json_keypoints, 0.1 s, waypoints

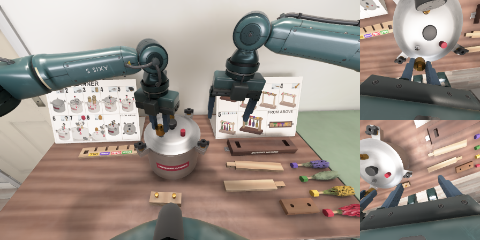R 431 -160 305, 0 0 -100, -19 -98 0, 90. L 446 38 257, -1 0 -100, -38 -92 1, 29. Base. Camera 114 -5 568, 75 -4 -65, -6 -100 0
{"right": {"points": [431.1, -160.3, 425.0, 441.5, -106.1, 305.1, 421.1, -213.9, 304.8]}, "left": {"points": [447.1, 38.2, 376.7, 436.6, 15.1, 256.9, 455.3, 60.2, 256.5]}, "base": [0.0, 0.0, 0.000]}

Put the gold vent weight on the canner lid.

{"right": {"points": [431.1, -160.1, 424.7, 441.4, -106.0, 304.8, 421.1, -213.7, 304.6]}, "left": {"points": [464.1, 39.0, 372.5, 460.2, 29.7, 252.5, 468.5, 47.9, 252.5]}, "base": [0.4, -0.8, 0.000]}
